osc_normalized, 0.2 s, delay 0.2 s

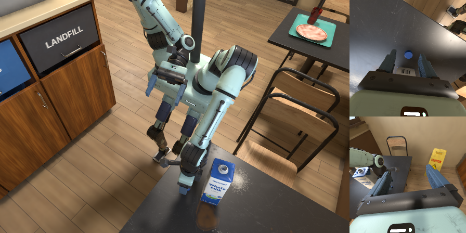R 308 112 317, 92 23 -33, 27 -96 6, 94. L 407 301 48, 0 0 -100, -97 -26 0, 59. Camera 744 417 859, -55 -32 -77, -56 83 6

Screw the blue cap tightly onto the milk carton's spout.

[0.000, 0.000, 0.000, 0.000, 0.000, 0.000, -1.00, -0.007, 0.012, -0.032, 0.000, 0.000, 0.000, -0.26]
